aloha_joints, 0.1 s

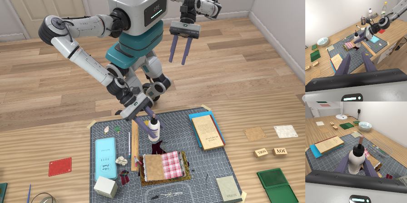R joints 5 117 -40 121 -10 -15 -59, 489 -485 891, 82 -2 -57, -2 -100 0, 49. L joints 81 4 -62 103 -113 68 19, 410 -219 1054, 23 -77 -59, -96 -26 -4, 46. Torso joints 280. Camera 722 -847 1672, -35 49 -80, 82 58 0
[1.416, 0.070, -1.083, 1.799, -1.970, 1.191, 0.326, 0.36, 0.090, 2.048, -0.698, 2.108, -0.182, -0.257, -1.026, 0.39, 0.280]

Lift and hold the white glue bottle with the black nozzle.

[1.402, -0.043, -1.126, 1.647, -2.021, 1.120, 0.306, 0.28, -0.013, 2.085, -0.588, 2.259, -0.114, -0.419, -1.036, 0.32, 0.280]
